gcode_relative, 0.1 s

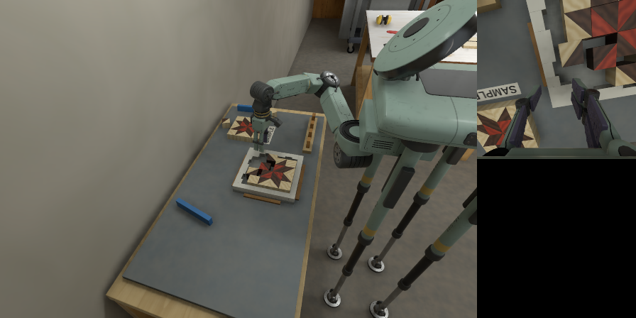R 583 -44 948, -1 1 -100, 20 98 1, 54. Base. Camera 370 783 1647, 27 -68 -68, -95 -31 -7

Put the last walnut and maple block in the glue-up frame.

G91 G1 X24.7 Y-18.6 Z-0.3 A-0.4 B0.2 C-5.3 S54.1
